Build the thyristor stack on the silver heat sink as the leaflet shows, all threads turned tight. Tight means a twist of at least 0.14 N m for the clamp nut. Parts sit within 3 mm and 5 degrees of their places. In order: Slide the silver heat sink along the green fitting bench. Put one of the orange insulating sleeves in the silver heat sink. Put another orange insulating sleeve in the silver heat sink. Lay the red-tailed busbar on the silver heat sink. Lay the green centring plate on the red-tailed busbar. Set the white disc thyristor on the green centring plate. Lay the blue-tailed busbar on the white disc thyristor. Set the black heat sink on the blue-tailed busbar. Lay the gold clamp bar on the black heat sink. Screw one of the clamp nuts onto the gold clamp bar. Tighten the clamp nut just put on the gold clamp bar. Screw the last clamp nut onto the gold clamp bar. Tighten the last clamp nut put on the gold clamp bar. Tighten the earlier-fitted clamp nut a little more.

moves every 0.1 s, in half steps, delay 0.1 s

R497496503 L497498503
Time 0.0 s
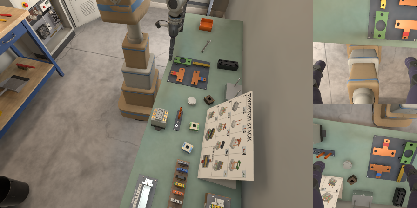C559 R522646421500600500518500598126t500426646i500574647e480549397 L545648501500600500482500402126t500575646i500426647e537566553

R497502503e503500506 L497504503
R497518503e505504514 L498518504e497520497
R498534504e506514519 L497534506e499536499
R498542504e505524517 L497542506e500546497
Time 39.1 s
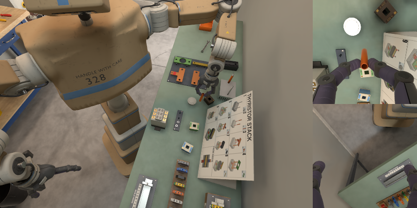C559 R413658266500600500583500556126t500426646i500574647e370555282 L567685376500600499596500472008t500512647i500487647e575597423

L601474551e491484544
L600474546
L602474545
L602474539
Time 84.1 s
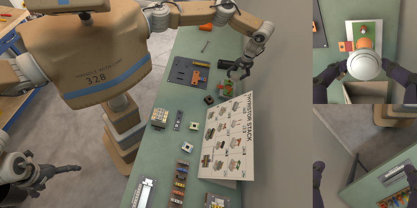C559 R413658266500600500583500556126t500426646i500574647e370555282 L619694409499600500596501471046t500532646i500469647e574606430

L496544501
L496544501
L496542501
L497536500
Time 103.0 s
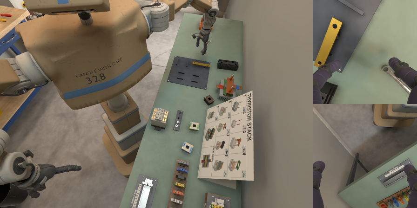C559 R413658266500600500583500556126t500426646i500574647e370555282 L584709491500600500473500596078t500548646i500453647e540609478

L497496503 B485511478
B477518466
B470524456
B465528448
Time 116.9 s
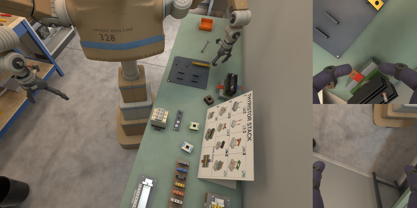C559 R379658351500600500599500510126t500426646i500574647e348555386 L600695440500600500586500551039t500530633i500475630e589587478

L473522547500466500500t500499497i500498501
L471522546500468500500t500498496
L473522544500468500500
L473520544500466500500t500497499i500501500
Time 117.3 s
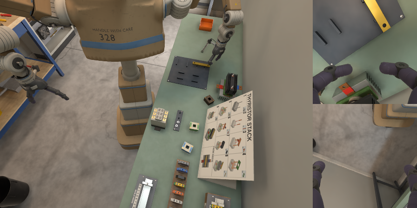C559 R379658351500600500599500510126t500426646i500574647e348555385 L595701450500600500572500570039t500529630i500474631e586588484

L473520544499466501500t500498500i500499500
L471522546499468501500t500499500e475510534
L473522547500468500500i500499500e475518532
L474522546500468500500
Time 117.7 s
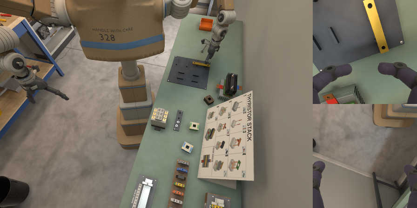C559 R379658351500600500599500510126t500426646i500574647e348555385 L590706459500600500553501585038t500527630i500473631e581590490

L474520543500468500500
L477518537500472500500
L482514533500476500500
L486512526500482500500
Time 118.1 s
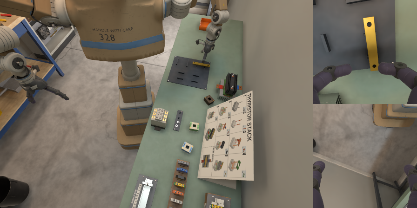C559 R378658351500600500599500510126t500426646i500574647e348555385 L585710466500600499534501594038t500528630i500473631e576593495

L488508519500488500500
L491504511500492500500
hold
hold
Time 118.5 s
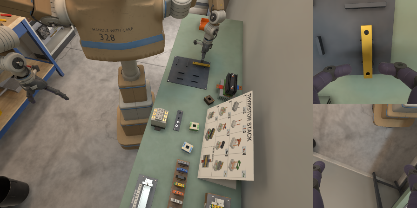C559 R378658351500600500599500510126t500426646i500574647e348555385 L584712469500600499528501596038t500528630i500473631e575594497

hold
hold
hold
L500498503
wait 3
L500502500
L501510501
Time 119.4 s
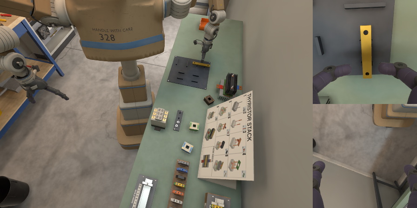C559 R378658351500600500599500510126t500426646i500574647e348555385 L584712469500600500528501596038t500528630i500473631e575594497

L503520503
L504528502
L504536502501502499500
Re500500500 L504538502e501542499
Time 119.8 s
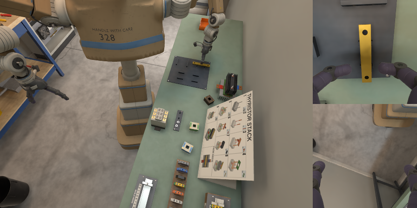C559 R378658351500600500599500510126t500426646i500574647e348555385 L585717469500600500528501596038t500528630i500473631e576597496

L503538503e483552513
L501536501e467562523
L499528501e467554520
L499522501e474542513
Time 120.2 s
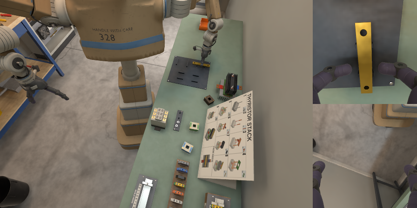C559 R379658351500600500599500510126t500426646i500574647e348555385 L585726469500600500529500596038t500528630i500473631e571610499

L499514501e484526506
Le491514503
L499502501
hold
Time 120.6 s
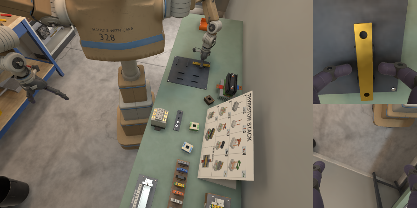C559 R378658351500600500599500510126t500426646i500574647e348555385 L585728469500600500529500596038t500528630i500473631e569614500

hold
L500496500t500495500i500505500
hold
Lt500495500i500505500
Li500505500
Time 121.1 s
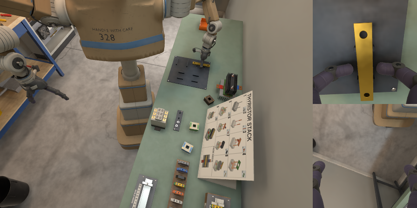C559 R378658351500600500599500510126t500426646i500574647e348555385 L585728469500600500529500596030t500523630i500477631e569614500

L499498501t500498500i500505500
Lt500498500i500505500
Lt500497500i500505500
Lt500496500i500505500
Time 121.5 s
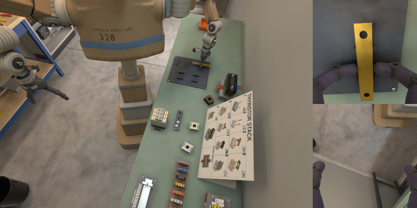C559 R378658351500600500599500510126t500426646i500574647e348555385 L585728469500600500529500596022t500521630i500482631e569614500

Lt500496500i500501500
Lt500499498i500503498
Lt500497497i500509495
Lt500494495i500514492
Lt500492496i500514493
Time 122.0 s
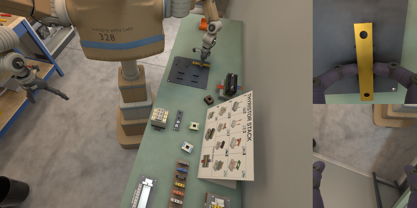C559 R378658351500600500599500510126t500426646i500574647e348555385 L585728469500600500529500596018t500519630i500485630e569614500

Lt500491496
Li500513494
Lt500491496
hold
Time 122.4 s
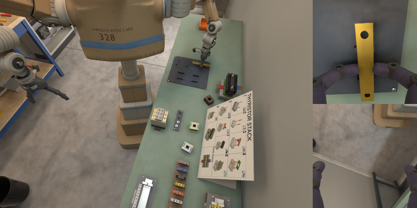C559 R378658351500600500599500510126t500426646i500574647e348555385 L585728469500600500529500596016t500518630i500485630e569614500

hold
L499496501
L499494501
L499490501
L500486500
L501478499500502500500e513476496
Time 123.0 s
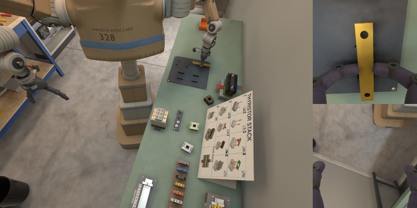C559 R379658351500600500599500510126t500426646i500574647e348555385 L585727469500600500529500596016t500518630i500485630e569614500

L503470494500506500500e523464490
L508460485500514500500e527458485
L514450474500524500500
L520444463500534500500
